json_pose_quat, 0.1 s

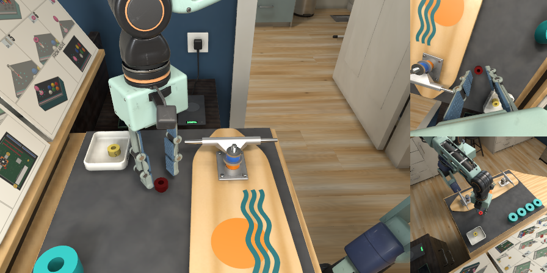R 550 -249 64, 0 0 -100, 94 33 0, 39. Base. Camera 603 149 466, -25 -73 -64, -95 32 0
{"arm": {"position": [0.550, -0.249, 0.064], "rotation": [0.001, -0.578, -0.816, -0.002], "gripper": 0.039}, "base": [0.000, 0.000, 0.000]}

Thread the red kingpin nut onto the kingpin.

{"arm": {"position": [0.551, -0.250, 0.054]}}
